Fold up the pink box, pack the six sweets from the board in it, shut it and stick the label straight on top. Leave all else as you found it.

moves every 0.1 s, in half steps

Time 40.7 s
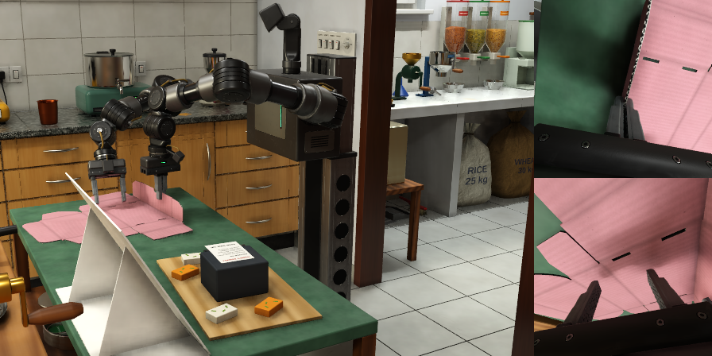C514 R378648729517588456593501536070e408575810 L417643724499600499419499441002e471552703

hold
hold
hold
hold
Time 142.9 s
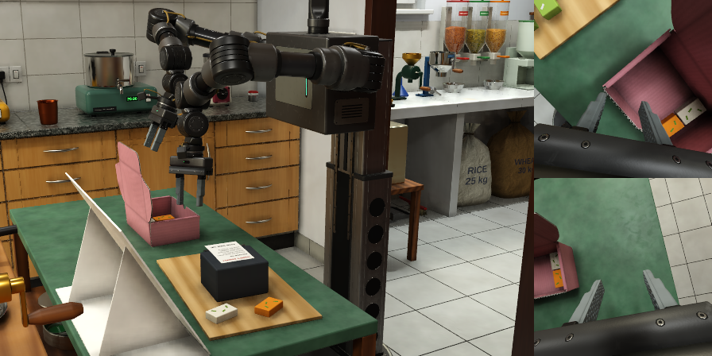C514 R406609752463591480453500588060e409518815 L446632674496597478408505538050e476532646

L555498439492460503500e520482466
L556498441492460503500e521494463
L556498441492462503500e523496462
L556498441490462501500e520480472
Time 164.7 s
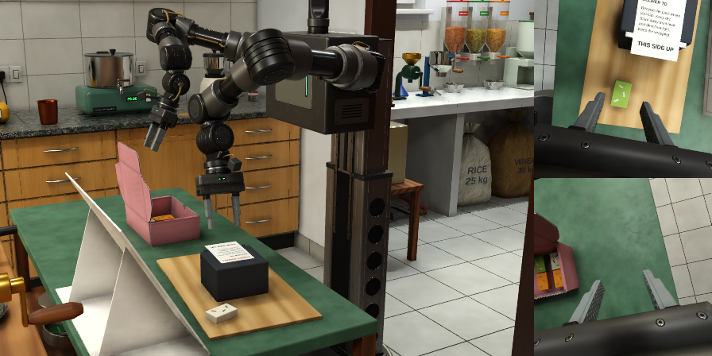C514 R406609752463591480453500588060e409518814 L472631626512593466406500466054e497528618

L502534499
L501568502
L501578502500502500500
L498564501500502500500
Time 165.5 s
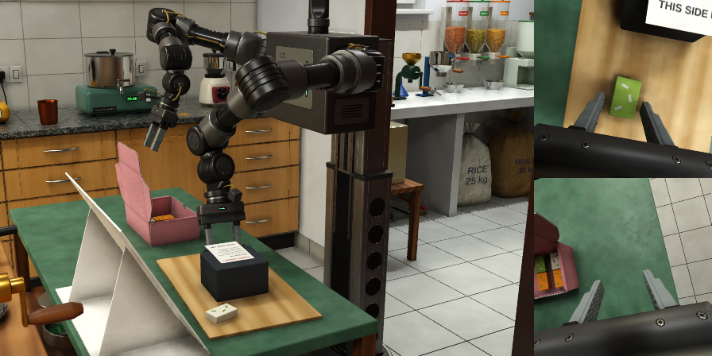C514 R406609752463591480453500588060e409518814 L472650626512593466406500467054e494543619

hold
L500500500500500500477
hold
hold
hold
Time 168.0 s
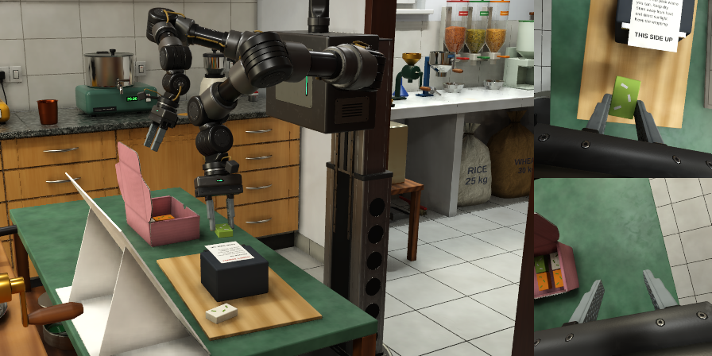C514 R406609752463591480453500588060e409518814 L469631628509593465404500472035e496530619

L465454533499534498500e482460527
L462476538500538500500e480474528
L464494542500540500500e476488529
L462500543500540500500
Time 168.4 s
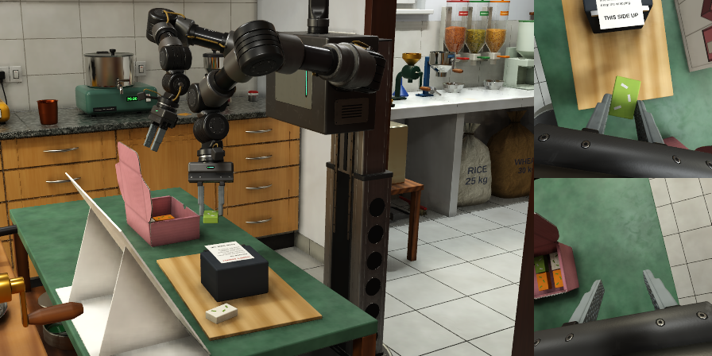C514 R406609752463591480453500588060e409518814 L462626636500593464400500500035e492524624

L462506543500540500500
L464508544500542500500
L464508544500542500500
L463506545501540502500
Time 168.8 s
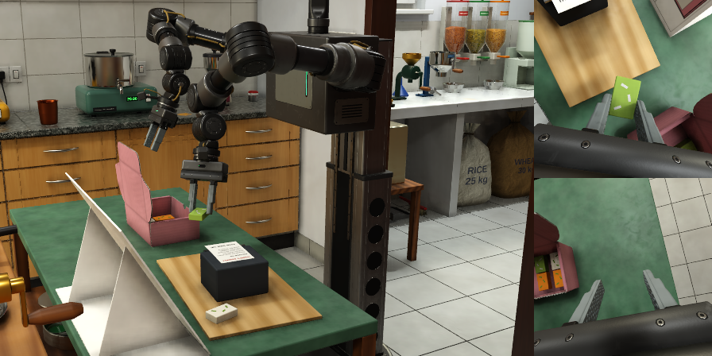C514 R406609752463591480453500588060e409518814 L454628645490593465404501529035e487525630

L463506545501540502500
L464506544500540500500
L465508546500542500500
L463508547500542500500e484500522
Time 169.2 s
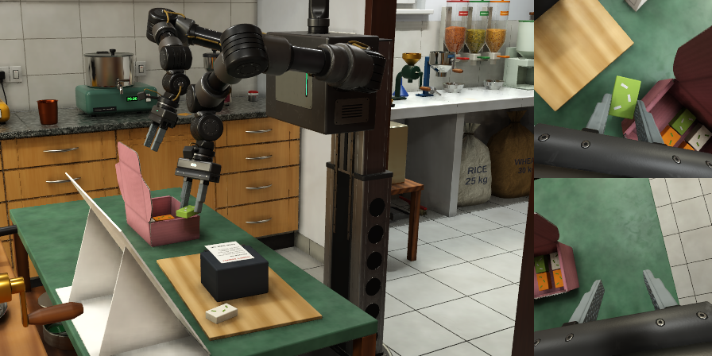C514 R406609752463591480453500588060e409518814 L447630654481593470416501555035e483526634

L463506547500542500500
L463506547500542500500
L465506546503540501500
L465506546503540501500
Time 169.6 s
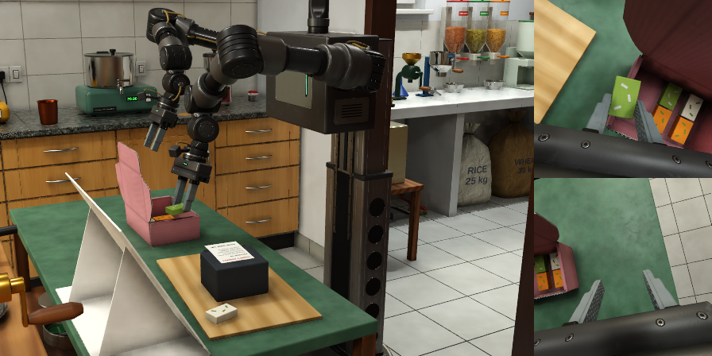C514 R406609752463591480453500588060e409518814 L439631664473593477436500577035e481527639

L462506549501538502500
L463508551500534500500
L474506536500522500500
hold
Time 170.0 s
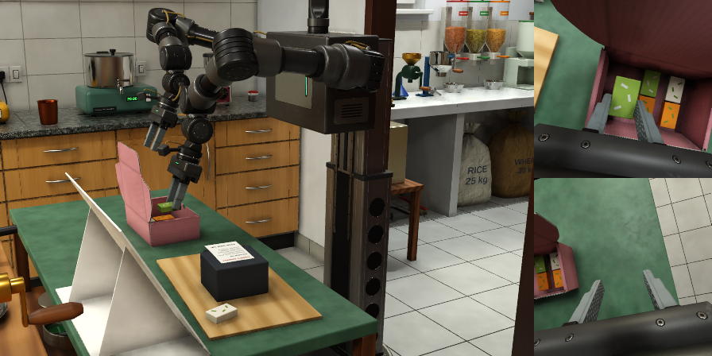C514 R406609752463591480453500588060e409518814 L433632672469593483453501588035e478529643

hold
hold
hold
hold
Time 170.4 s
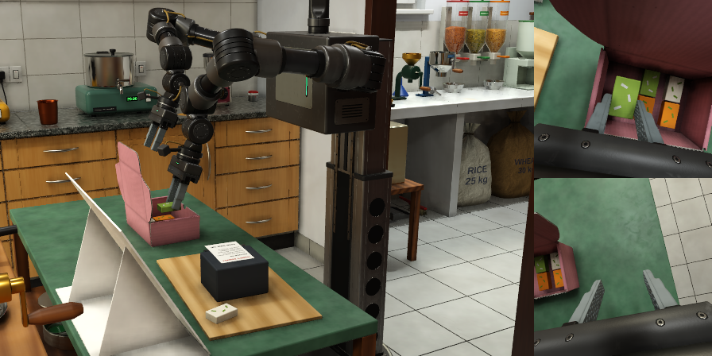C514 R406609752463591480453500588060e409518814 L433632672468593483453500588035e478529642

L482532491e494522506
L466564482e490550508
L466576480e494580496
L473568482e501576491
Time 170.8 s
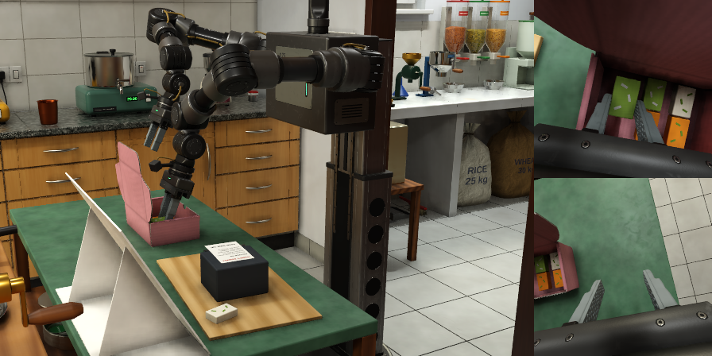C514 R406609752463591480453500588060e409518815 L427644669469594483453500588035e477538643

L483556487
L489540493501500502514
L496520499500500500509
hold
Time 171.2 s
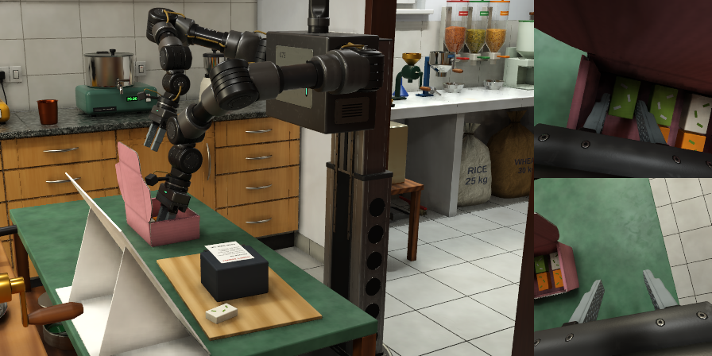C514 R406609752463591480453500588060e409518814 L425651668469593483453500588039e477546643

hold
L502500499
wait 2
L500500500
hold
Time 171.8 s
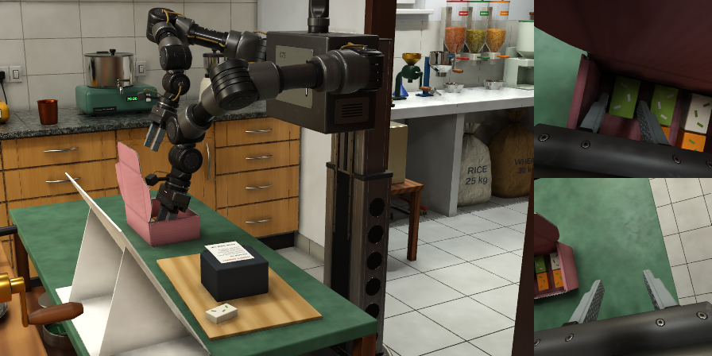C514 R406609752463591480453500588060e409518814 L425651668469594483453500588044e477546643

hold
L513458508
L530418513499500503500
L543398508500498506500
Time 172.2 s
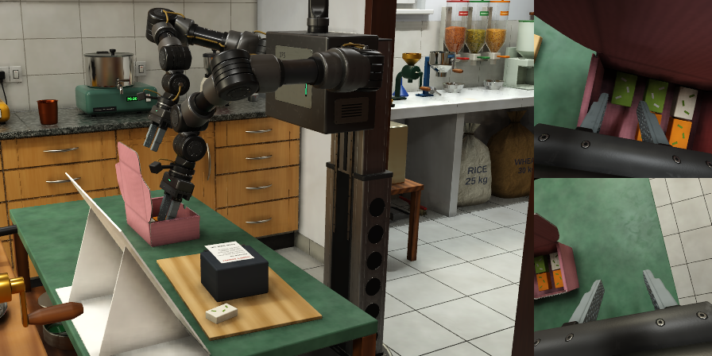C514 R406609752463591480453500588060e409518814 L429641670468593483453500588044e478540641

L553410494501496508500e526426466
L557426463499496515500
L560444435498494520500
L559454418497494522500
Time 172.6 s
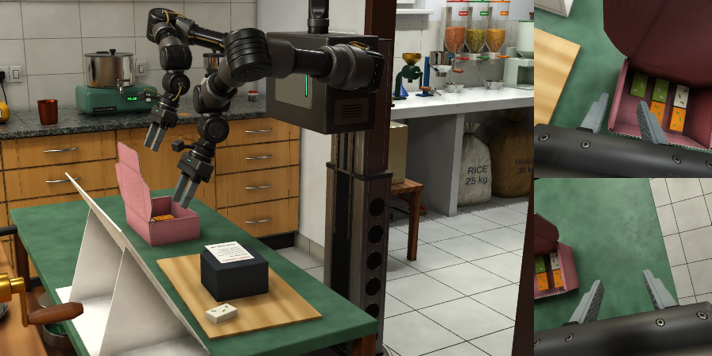C514 R406609752463591480453500588060e409518815 L440626661457588481450494586044e486528631

L559456412495494521500
L559458414493494517500e571472435
L560458416491492511500e578484433
L561458418494492502500e590490431
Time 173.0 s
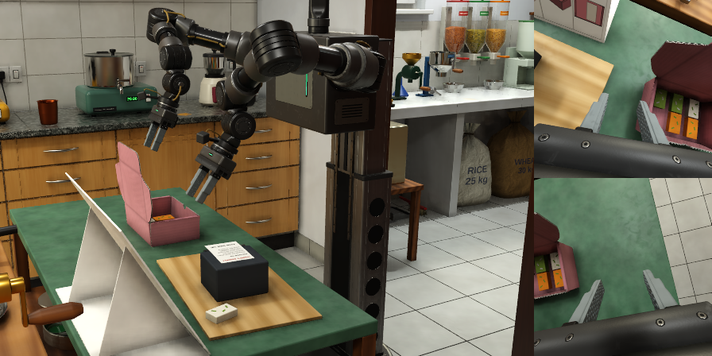C514 R406609752463591480453500588060e409518814 L453618644449582475446493584044e501523615

L563462413496492495510e600486434
L562466411497492492500e601478444
L561474407499492490500e602484452
L550492405498492488500
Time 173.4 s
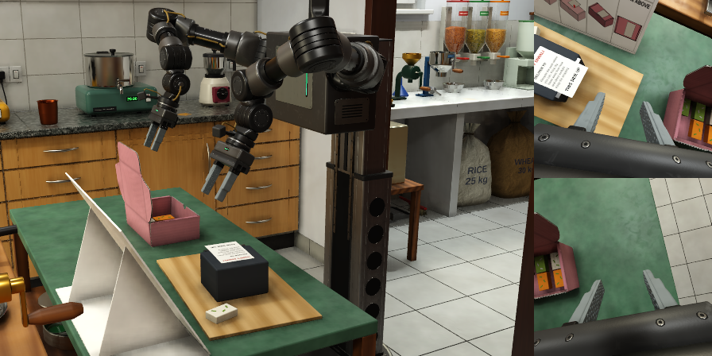C514 R406609752463591480453500588060e409518815 L464612627454584472442496582054e523520603

L539512400498492488500
L532526396501492489500
L529530395501492491500e579546471
L527530395501492491500e567540479
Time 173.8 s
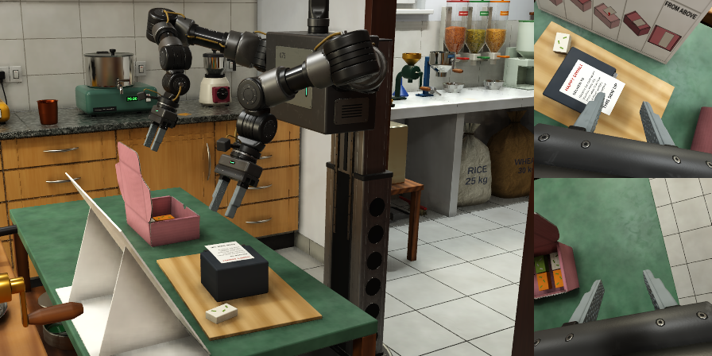C514 R406609752463591480453500588060e409518815 L470616606463588469438501578054e540526595

L529530395501492489500e552530486
L527528400507492485500
L524526405516492480500
L517518403523492475500
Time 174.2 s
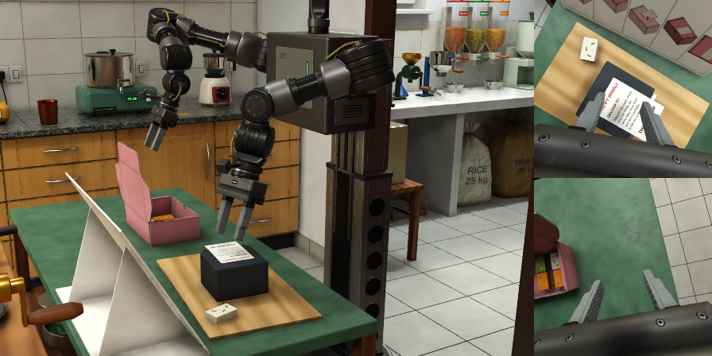C514 R406609752463591480453500588060e409518815 L477622583477594475433504575054e548531593

L508508402525492474500
L501500404524496477500
L498496408521498482500
L496492415517498488500
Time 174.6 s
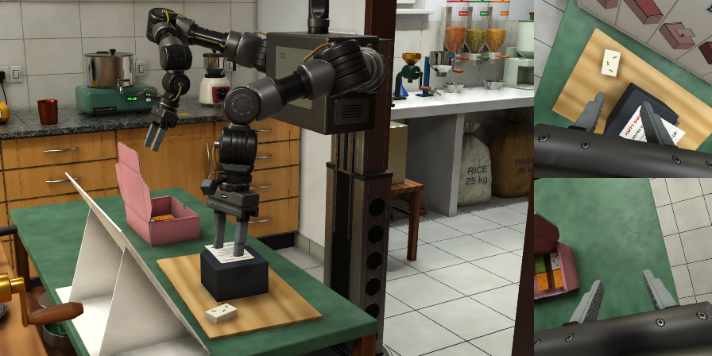C514 R406609752463591480453500588060e409518814 L477623563492599491432501573054e536532596

L496494421510498492500
L495494425506500494500
L495496449
hold
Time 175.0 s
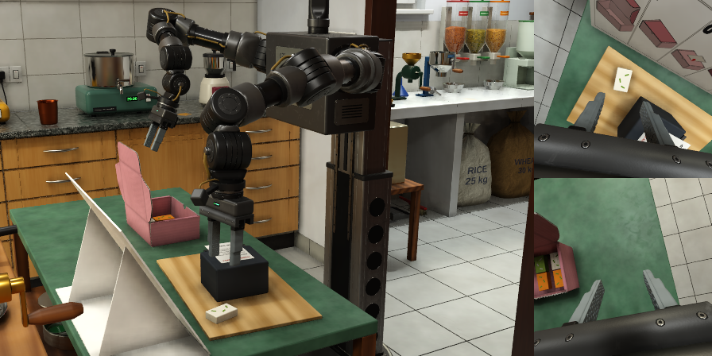C514 R406609752463591480453500588060e409518814 L476622551495600496432500573054e518537602

L501498496
L504498499
hold
hold
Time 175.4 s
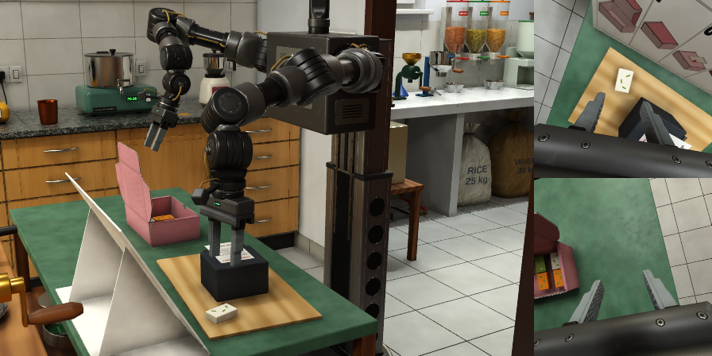C514 R406609752462591480453500588060e409518814 L476621551495600495432500573054e518537602

hold
L498500501
L498500501
hold
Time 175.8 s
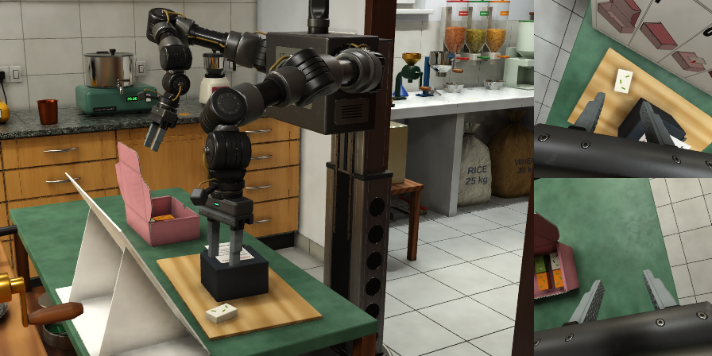C514 R406609752463591480453500588060e409518815 L476622551495600495432501573054e517537603

hold
L497534497
L494570494
L494590494500498500500
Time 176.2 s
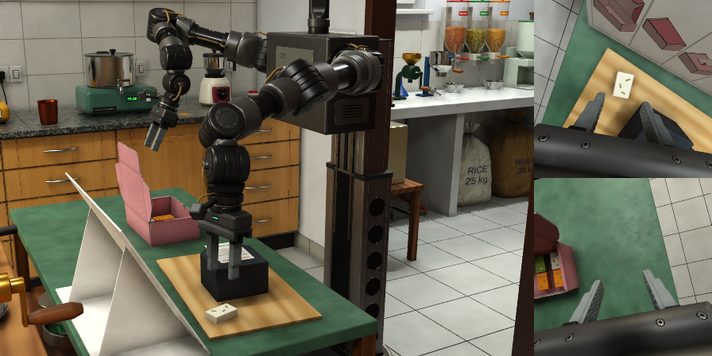C514 R406609752463591480453500588060e409518815 L475631550496600495432500573054e514543604

L494588494
L496580495
L499566496
L499552498
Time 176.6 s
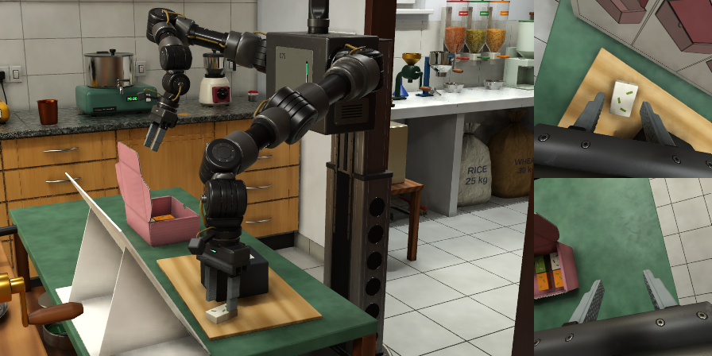C514 R406609752463591480453500588060e409518815 L474645550496600495431500573054e509559609

L500540500
L500524500
hold
hold
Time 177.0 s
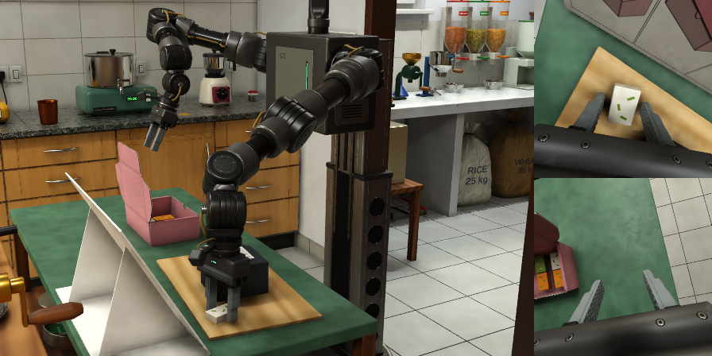C514 R406609752463591480453500588060e409518815 L474650550495600495431500573054e509564611

L500498500500500500477
hold
hold
hold
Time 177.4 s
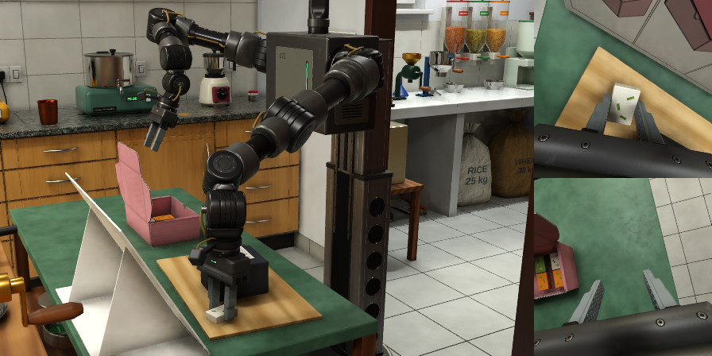C514 R406609752463591480453500588060e409518815 L474650550495600495431500573035e508564611

hold
L500500500
L500500500500500500495
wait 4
L502500499
hold
hold
L500486500
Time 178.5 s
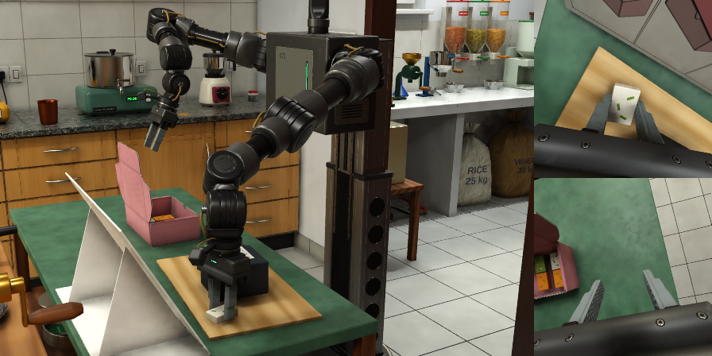C514 R406609752463591480453500588060e409518815 L474650550495600495431500573035e509564611

L500466500
L500432500
L501404504
L496396520500502500500
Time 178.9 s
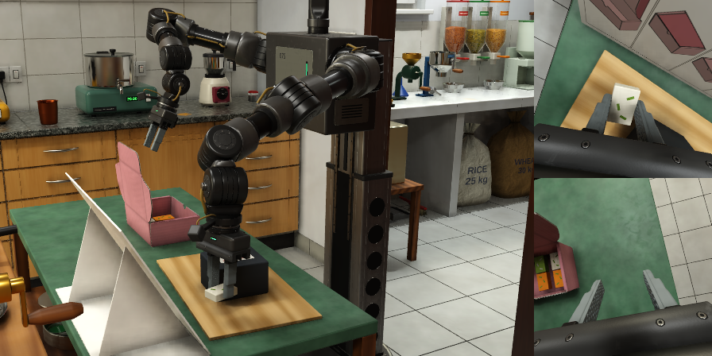C514 R406609752463591480453500588060e409518814 L474636550495600495431501573035e511553607

L491406541500504500500
L482442570502506499500
L473474594502508499500
L471494605502508499500
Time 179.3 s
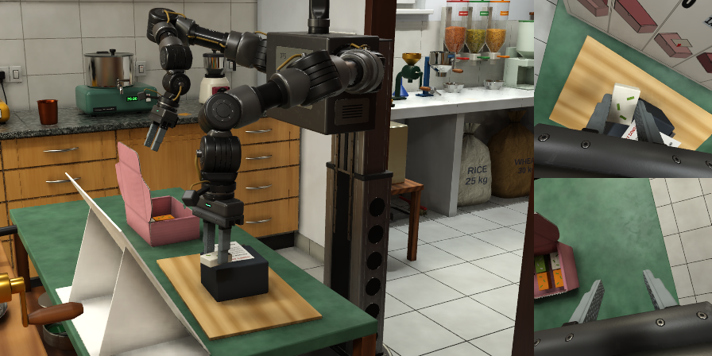C514 R406609752463591480453500588060e409518815 L470626565495600495435501576035e521538600

L468498610500508500500e521478493
L468500610502508499500
L468500610502508499500
L469500608503506501500
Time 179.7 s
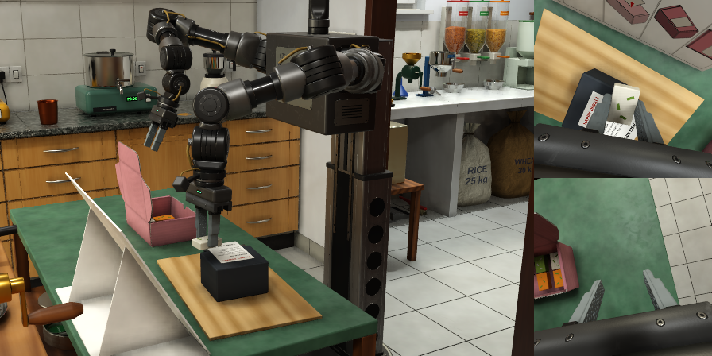C514 R406609752463591480453500588060e409518815 L464625587495600495439501579035e524534600

L469502608500506500500
L469502608500508500500
L468500608502508499500
L469500608502508499500
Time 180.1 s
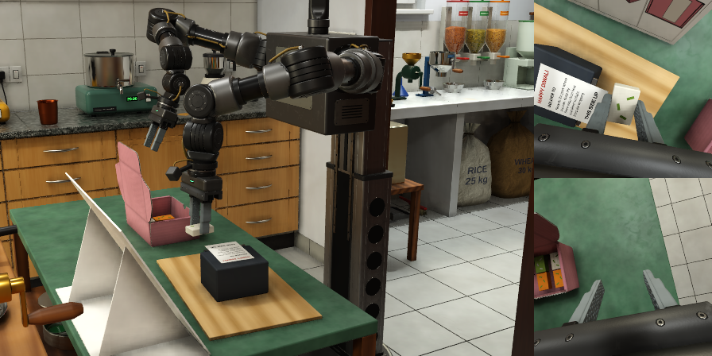C514 R406609752463591480453500588060e409518815 L457626609494600495443501582035e518535602

L468502608502508499500
L469504606500508500500e447498531
L469508606500508500500
L467510607500508500500
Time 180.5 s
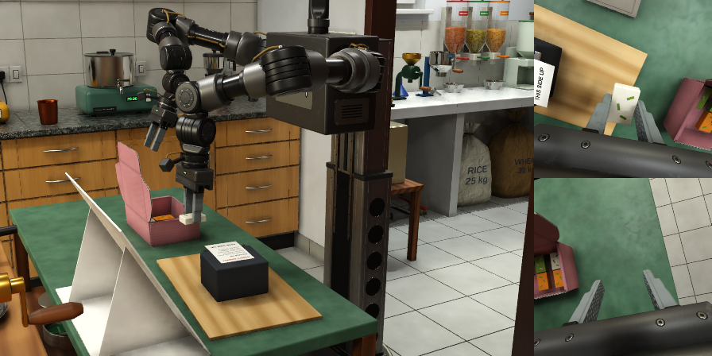C514 R406609752463591480453500588060e409518814 L451627631494600496448501585035e507535609

L465512607502508499500
L464512605502508499500
L466514605500506500500
L464514605501504502500
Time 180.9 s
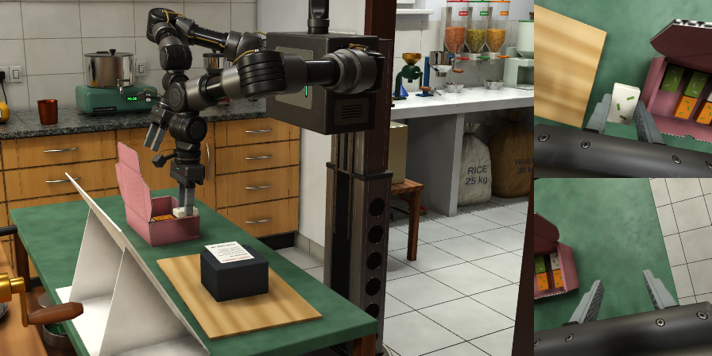C514 R406609752463591480453500588060e409518814 L444630653494600496452501588035e494538620

L464514605
L466516605e440510571
L468514598
L480508564
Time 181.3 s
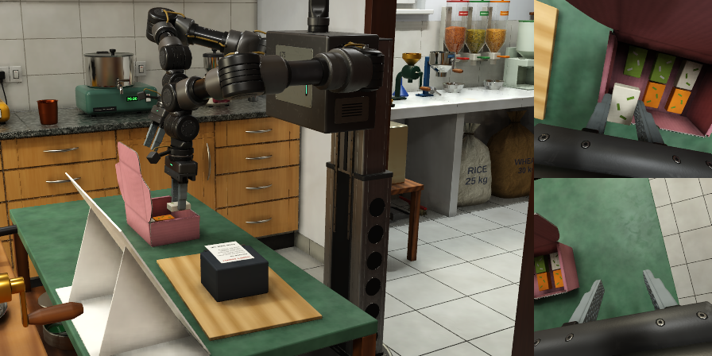C514 R406609752463591480453500588060e409518814 L437633673494600497452500588035e482540634

hold
hold
hold
hold
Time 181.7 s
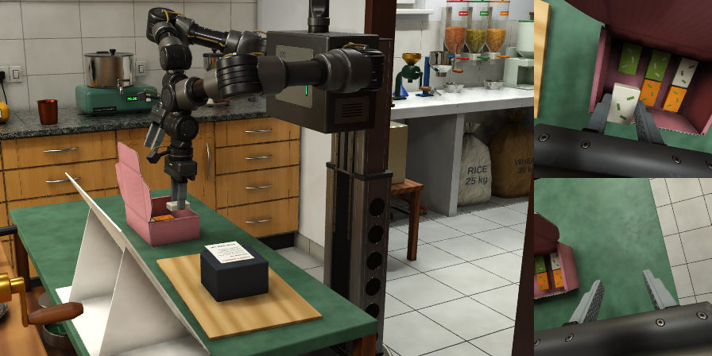C514 R406609751463591480453500588060e409518814 L437633674494600497452500588035e480541637

L500534500
L498570501
L499582498
L496566495
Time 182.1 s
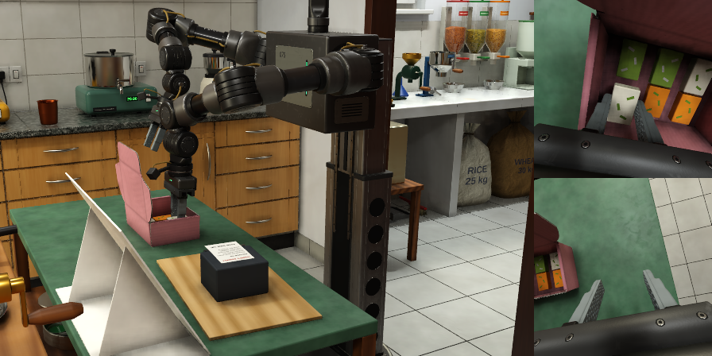C514 R406609752463591480453500588060e409518814 L436645674494600497452500588035e480549638

L496550495
L496536499500502500514
L496518499498500501509
L497506499
